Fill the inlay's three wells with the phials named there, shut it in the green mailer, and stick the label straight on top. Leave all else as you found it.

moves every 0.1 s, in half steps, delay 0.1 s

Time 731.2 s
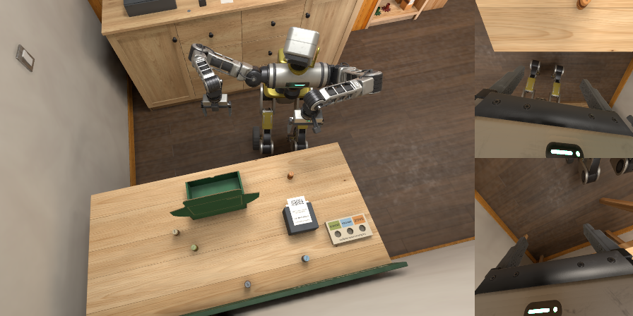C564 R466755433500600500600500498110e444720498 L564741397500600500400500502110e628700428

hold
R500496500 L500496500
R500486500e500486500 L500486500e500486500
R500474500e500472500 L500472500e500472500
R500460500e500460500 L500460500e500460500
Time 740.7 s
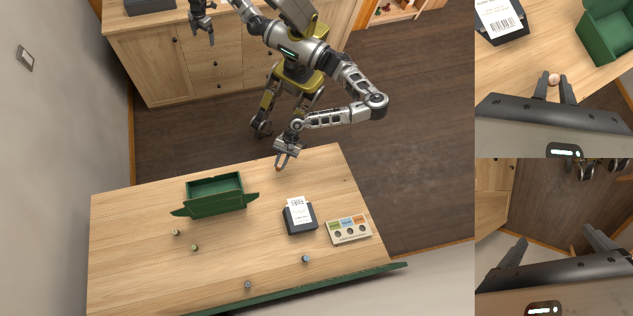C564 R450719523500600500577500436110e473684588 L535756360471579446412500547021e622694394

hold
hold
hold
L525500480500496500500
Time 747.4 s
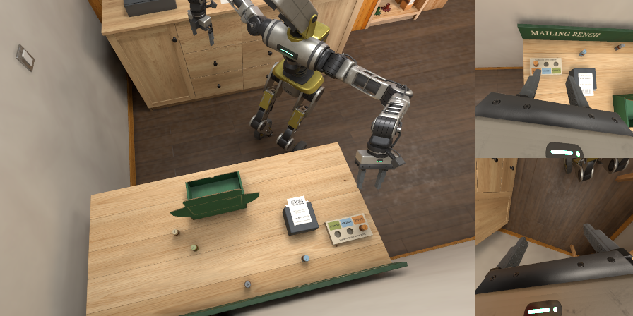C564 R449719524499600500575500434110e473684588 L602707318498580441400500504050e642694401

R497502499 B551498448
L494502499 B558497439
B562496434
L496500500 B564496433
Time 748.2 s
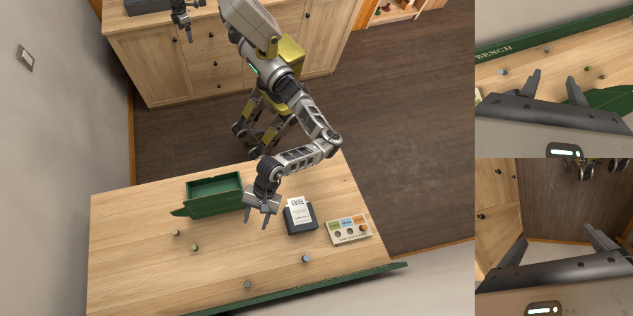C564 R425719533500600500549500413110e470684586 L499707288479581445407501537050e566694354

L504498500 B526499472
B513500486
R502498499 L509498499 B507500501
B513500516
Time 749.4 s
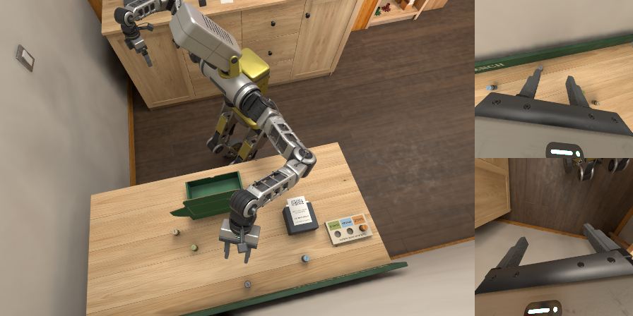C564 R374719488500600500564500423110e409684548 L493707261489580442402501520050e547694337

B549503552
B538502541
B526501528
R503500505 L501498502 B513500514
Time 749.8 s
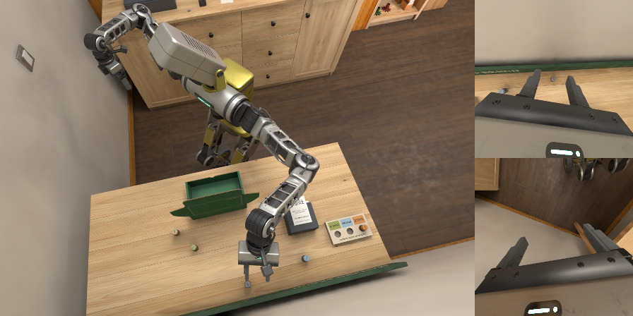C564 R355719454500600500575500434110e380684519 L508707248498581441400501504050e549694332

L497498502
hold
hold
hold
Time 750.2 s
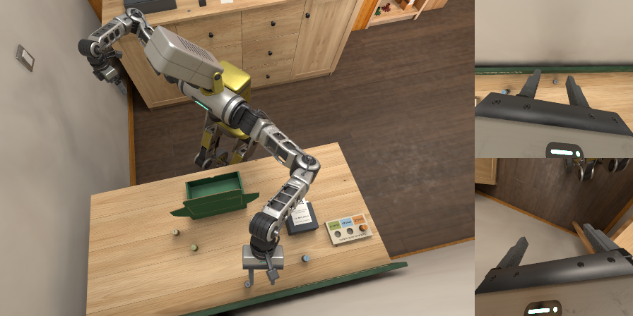C564 R353719449500600500577500436110e376684514 L510707247499580441400501502050e549694332

hold
hold
L473518510502512499500
L442538517504524500500
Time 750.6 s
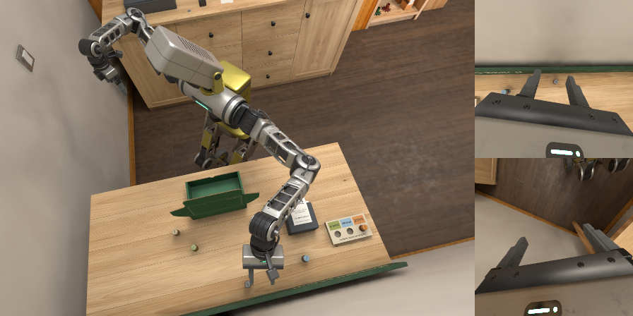C564 R353719449500600500577500436110e376684514 L510707247499580441400501502050e549694332

L413556527504536500500
L397568535504544500500
L389576540506548501500
L390576542504550502500
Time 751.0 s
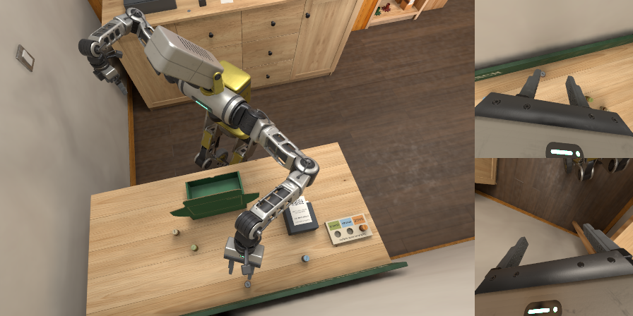C564 R353719449500600500577500436110e376684514 L490720253484582446405501530050e549697331

L390576546502552503500e490508492
L393578552500552504500e488506491
L395578555497552507500e488508491
L398580556495550508500
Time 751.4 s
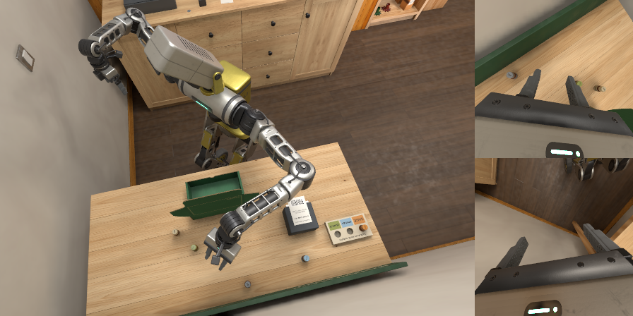C564 R353719449500600500577500436110e376684514 L467737263464582457422498562050e546699329

L402578558494548506500
L411578557493544504500
L436572541495532503500
L464562525497518502500
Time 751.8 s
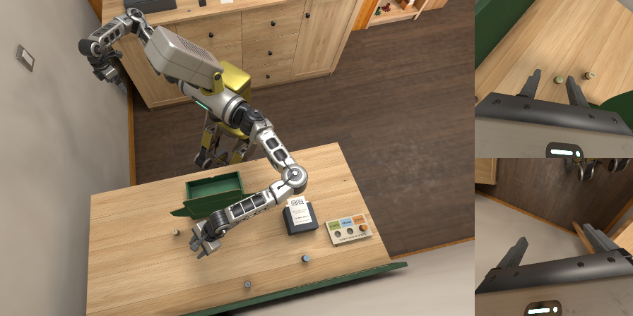C564 R353719449500600500577500436110e376684514 L448753275448579468447499585050e541702325

L485536509498508501500
hold
hold
hold
hold
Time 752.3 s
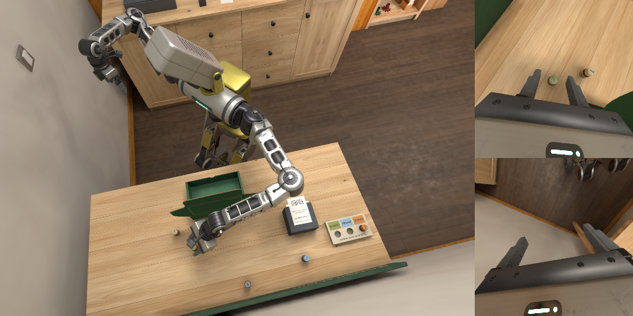C564 R353719449500600500577500436110e376684514 L444760277446579470451500587050e538704324

L495532503e491498496
L489562505
L490568504
L497554502
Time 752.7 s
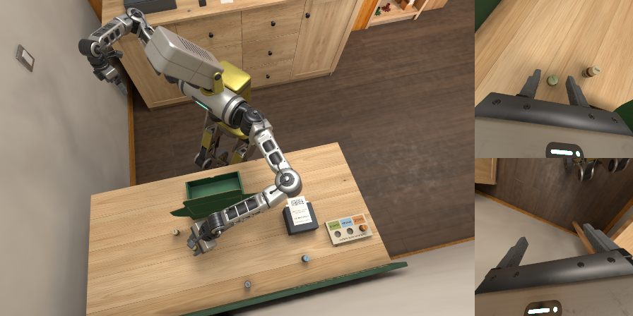C564 R353719449500600500577500436110e376684514 L443768277446579470451500587050e536704323

L501530502
L500510500500500500464
L500502500
hold
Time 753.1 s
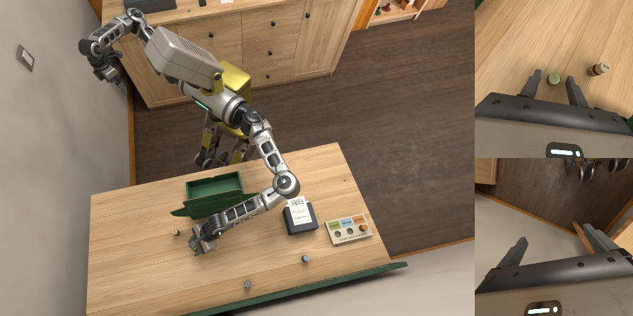C564 R353719449500600500577500436110e376684514 L443773277446579470451500587034e535706322

hold
L500496500
L500472500500500500492
L503446498
L520438490500504500500
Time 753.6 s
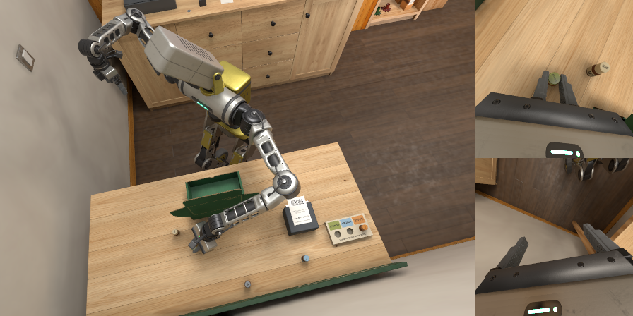C564 R353719449500600500577500436110e376684514 L443771277446579470451500587021e535706322

L545448482500506500500
L577462469500508500500
L605476464500508500500
L617484466500508500500
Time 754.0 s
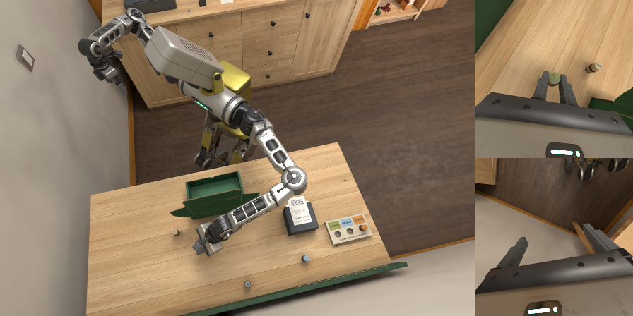C564 R353719449500600500577500436110e376684514 L452760274445579472455500589021e543706326

L622492470500508500500
L624494476
L625496482499504498500
L626494491
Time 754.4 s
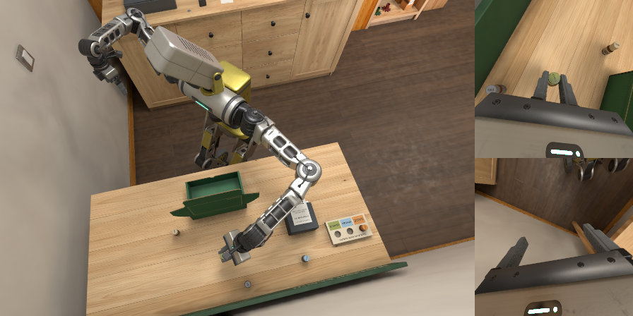C564 R353719449500600500577500436110e376684514 L478758267443578475459499591021e557710335

L624496496
L625496501500498500500
L627496504e534526547
L627496509500496500500e530530545
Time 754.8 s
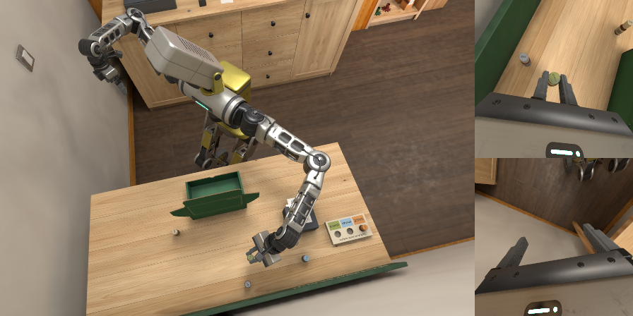C564 R353719449500600500577500436110e376684514 L505757266443579475460500591021e566714346

L625496512500494500500
L624498518502492499500
L624500522502490499500
L623500525499488498500
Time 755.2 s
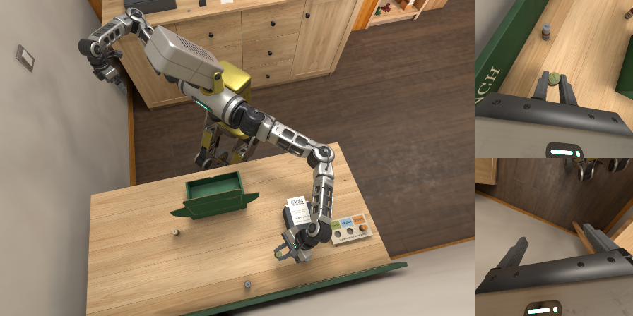C564 R353719449500600500577500436110e376684514 L532756269444578473456500590021e572720355

L624500530499488498500
L621502533500486500500
L621504536500484500500e512512535
L620506539500482500500e509514534
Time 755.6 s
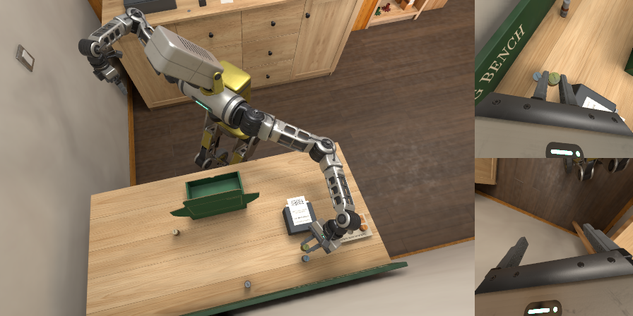C564 R353719449500600500577500436110e376684514 L558756276447578468448500585021e576722364

L618510543502480499500e507512531
L614520545502480499500e507506526
L606528543500480500500
L579536533500484500500
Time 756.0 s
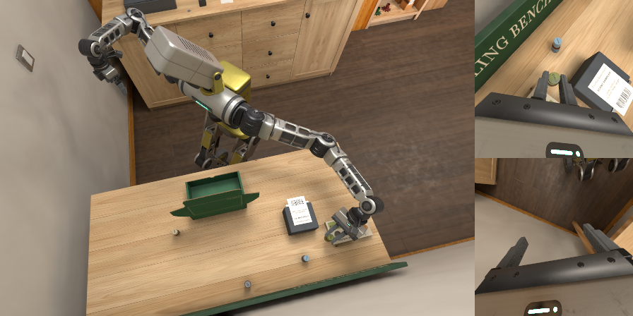C564 R353719449500600500577500436110e376684514 L583758285452579461437500577021e578725371

L548538520499490498500
L520526509
L507510503502498499500
hold
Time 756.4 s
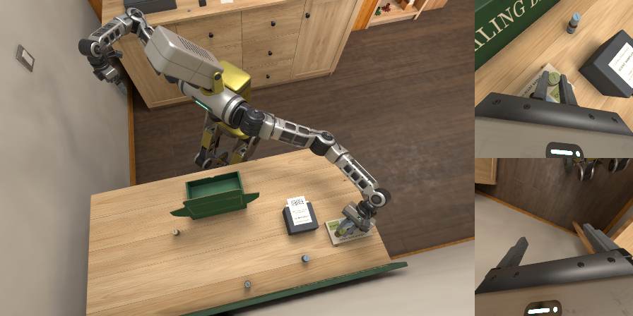C564 R353719449500600500577500436110e376684514 L595765290456579457431500572021e578726373

hold
hold
hold
L499504498
L500508496
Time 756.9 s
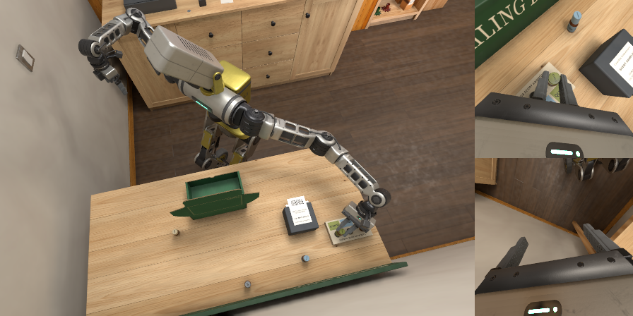C564 R353719449500600500577500436110e376684514 L595765290456579457430500572021e578726373

L499510494
L500510496
L499510498
L500512500
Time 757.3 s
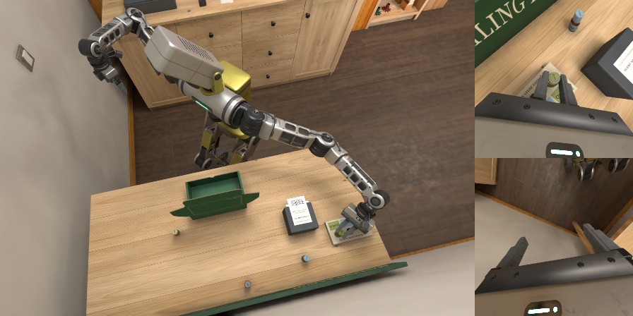C564 R353719449500600500577500436110e376684514 L595768289456579457430500572021e578727372

L500512500
L500512500
L500512500
L500512500
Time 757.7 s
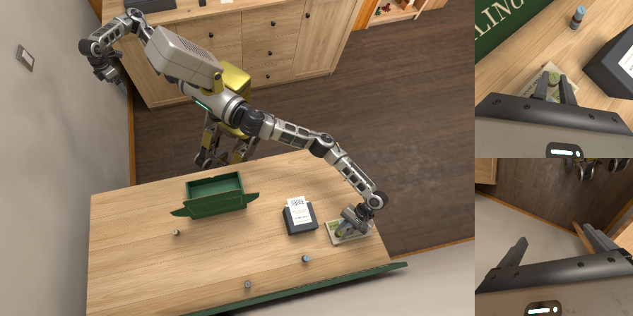C564 R353719449500600500577500436110e376684514 L595770289456579457430500572021e578728372

L500512500
L500510500
hold
hold
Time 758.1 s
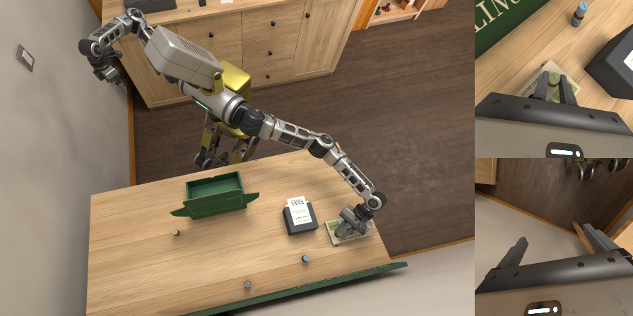C564 R353719449500600500577500436110e376684514 L595772289456579457430500572021e577729372

L500500500500500500521
hold
hold
hold
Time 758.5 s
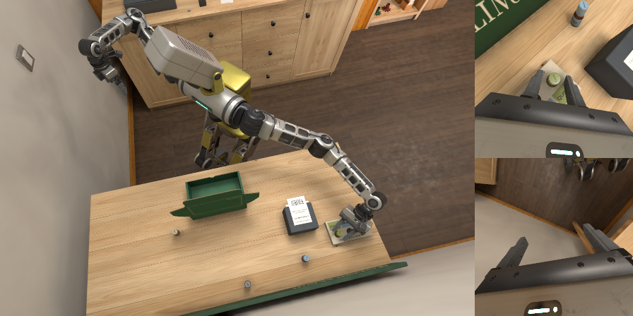C564 R353719449500600500577500436110e376684514 L595772289456579457430500572042e577729372

L500496500
L500474500
L499446498
L487434490505506497500
L471438476513512494503
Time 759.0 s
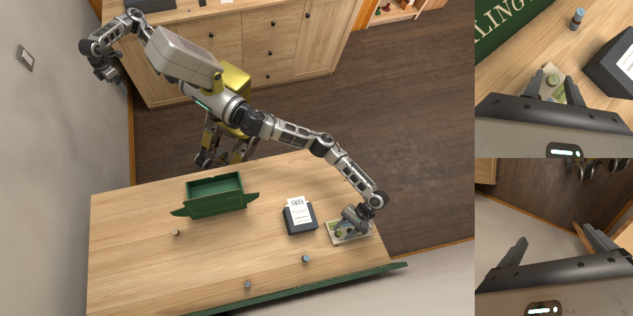C564 R353719449500600500577500436110e376684514 L595767289456579457430500572042e578727372

L443454453521520492500
L420470434523524488500
L404482428519524486500
L397490432513520487505
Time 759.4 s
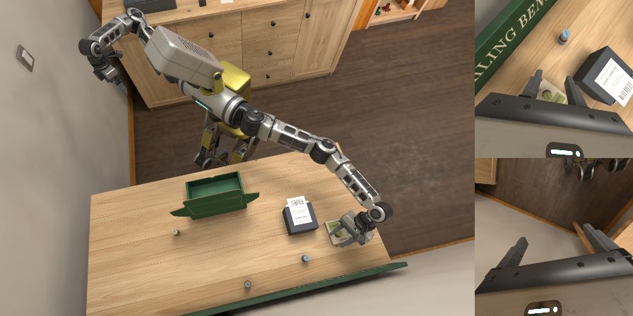C564 R353719449500600500577500436110e376684514 L584756280456586474440494580045e574717358

L397496443502516487500
L403502454493512488500
L429518473491508494500
L459532487492502498500
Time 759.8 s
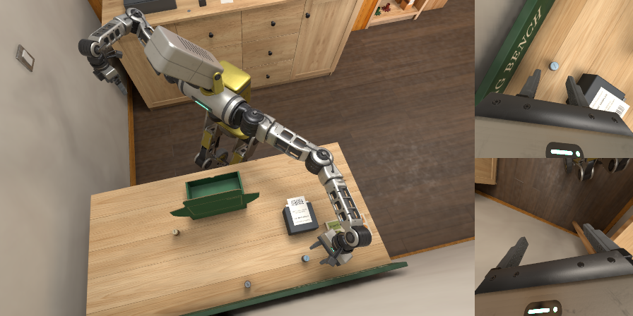C564 R353719449500600500577500436110e376684514 L563755268462591482450497587050e568713348

L485528498
hold
hold
hold
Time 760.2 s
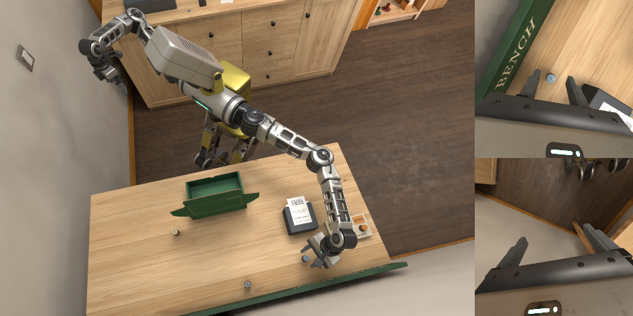C564 R353719449500600500577500436110e376684514 L557760266463591479451500587050e569714349

hold
hold
L506532501
L510562501
L510570501
